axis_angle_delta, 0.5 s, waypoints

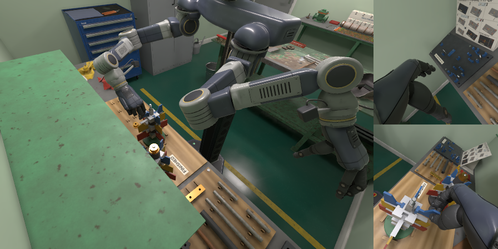R 454 53 248, -15 -3 -99, -23 97 1, 0, tips 15 39 124, 24 54 126, 6 55 125, -10 42 56, -22 41 51. L 179 621 423, 0 0 -100, 2 -100 0, 96, tips 15 12 123, 21 -106 124, 4 -106 125, -13 -107 122, -28 -104 102. Base. Camera 584 617 791, -38 -56 -74, -86 50 7

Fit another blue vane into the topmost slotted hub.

right position: 0.0 -0.1 -1.8; rotation: 0.04 0.71 -0.70 0.6; gripper: 0.0; thumb: 0.2 1.4 -0.5; index: -0.2 -0.8 -0.3; middle: 0.0 -0.6 -0.3; ring: 0.0 0.0 0.0; little: 0.1 -0.1 0.1
left position: 0.0 0.0 0.0; rotation: 1.00 0.09 0.02 0.1
base: 0.0 0.0 0.0
